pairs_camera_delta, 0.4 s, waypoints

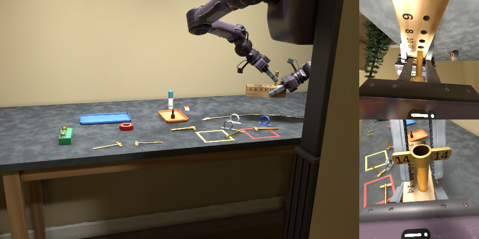R 430 -130 1749, -86 47 21, 7 -30 95, 50. L 445 -192 1736, 73 67 16, 7 -30 95, 28. Base. Camera 543, 2 -95 -31

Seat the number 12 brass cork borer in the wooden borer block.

R: position x=-1 y=-1 z=-1 rotation rx=+0.1 ry=-0.1 rz=+0.1 grip=-10 | L: position x=-132 y=-6 z=-27 rotation rx=-2.0 ry=-9.3 rz=+16.5 | base forward=+0 left=+0 turn_left=+0.0
